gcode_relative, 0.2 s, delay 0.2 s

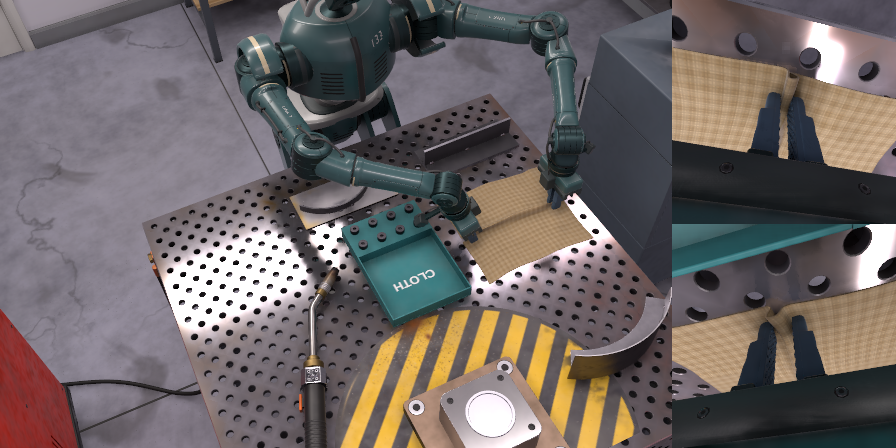R 544 94 866, 1 33 -94, -100 1 -1, 17. L 547 322 864, 1 -1 -100, 100 -1 1, 9. Base. Camera 1464 -525 2322, -59 19 -79, 40 92 -8

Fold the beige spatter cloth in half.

T1 G91 G1 X-0.2 Y0.3 Z3.9 A-0.2 B-0.1 C0.0 S5.1
T2 G91 G1 X-0.1 Y-0.1 Z4.2 A0.0 B0.0 C0.0 S5.6
